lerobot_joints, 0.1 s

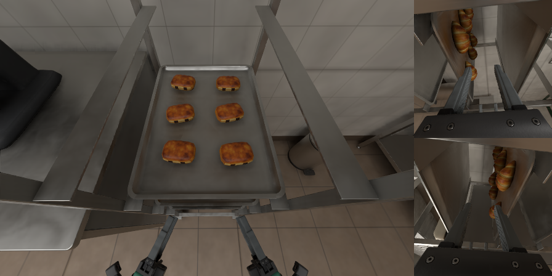R joints 0 -47 139 -96 23 7, 262 -102 795, 92 40 0, 0 0 -100, 44. L joints 1 -47 139 -95 24 6, 262 103 794, 92 -40 0, 0 0 100, 44. Torso joints 56. Base. Head 0 60. Camera 267 0 1276, 50 0 -87, 0 -100 0
{"right_j1.pos": -0.5, "right_j2.pos": -46.6, "right_j3.pos": 139.0, "right_j4.pos": -96.0, "right_j5.pos": 23.2, "right_j6.pos": 6.5, "right_grip.pos": 55, "left_j1.pos": 0.5, "left_j2.pos": -46.6, "left_j3.pos": 138.7, "left_j4.pos": -95.1, "left_j5.pos": 24.0, "left_j6.pos": 5.5, "left_grip.pos": 55, "t1.pos": 55.8, "forward.pos": 0.0, "left.pos": 0.0, "turn_left.pos": 0.0, "pan.pos": 0.1, "tilt.pos": 60.0}

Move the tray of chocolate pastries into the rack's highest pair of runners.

{"right_j1.pos": -0.5, "right_j2.pos": -46.6, "right_j3.pos": 140.0, "right_j4.pos": -98.2, "right_j5.pos": 23.2, "right_j6.pos": 9.0, "right_grip.pos": 55, "left_j1.pos": -0.3, "left_j2.pos": -46.8, "left_j3.pos": 139.6, "left_j4.pos": -97.1, "left_j5.pos": 23.1, "left_j6.pos": 7.6, "left_grip.pos": 55, "t1.pos": 80.4, "forward.pos": 0.1, "left.pos": 0.0, "turn_left.pos": 0.0, "pan.pos": 0.1, "tilt.pos": 60.0}
